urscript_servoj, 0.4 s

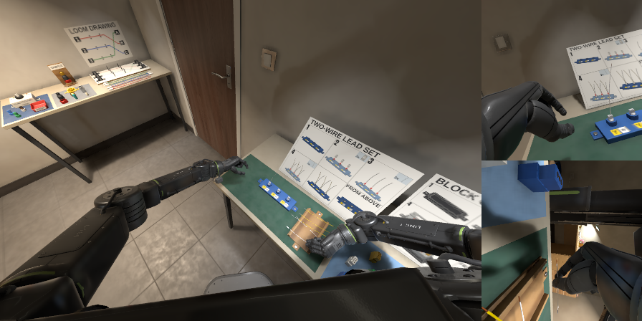R joints 14 79 -73 99 -33 51 -14, 241 -276 42, 42 60 -68, -78 62 7, 0, tips 12 35 105, 14 46 106, 6 37 61, -8 34 54, -18 33 49. L joints 54 15 -90 54 -6 26 93, 561 -76 94, -7 -68 -73, -65 58 -48, 8, tips 13 -24 105, 13 -54 105, 5 -37 62, -8 -34 55, -18 -33 50. Torso joints 830. Base. Camera 129 -10 695, 63 -7 -77, -11 -99 0
servoj([0.2386, 1.3771, -1.2715, 1.7350, -0.5695, 0.8912, -0.2402]) # right
rq_move(255) # right
set_thumb([0.012, 0.035, 0.105]) # right
set_index([0.014, 0.046, 0.106]) # right
set_middle([0.006, 0.037, 0.061]) # right
set_ring([-0.008, 0.034, 0.054]) # right
set_little([-0.018, 0.033, 0.049]) # right
servoj([0.9473, 0.2698, -1.5625, 0.9347, -0.1028, 0.4520, 1.6146]) # left
rq_move(228) # left
set_thumb([0.013, -0.024, 0.105]) # left
set_index([0.013, -0.054, 0.105]) # left
set_middle([0.005, -0.037, 0.062]) # left
set_ring([-0.008, -0.034, 0.055]) # left
set_little([-0.018, -0.033, 0.050]) # left
set_torso([0.830])
set_base([0.000, 0.000, 0.0000])

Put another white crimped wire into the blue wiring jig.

servoj([0.2397, 1.3836, -1.2703, 1.7451, -0.5624, 0.8910, -0.2284]) # right
set_thumb([0.013, 0.037, 0.104]) # right
set_index([0.014, 0.043, 0.105]) # right
set_ring([-0.008, 0.034, 0.055]) # right
set_middle([0.005, -0.036, 0.061]) # left
set_base([0.000, 0.000, 0.0004])
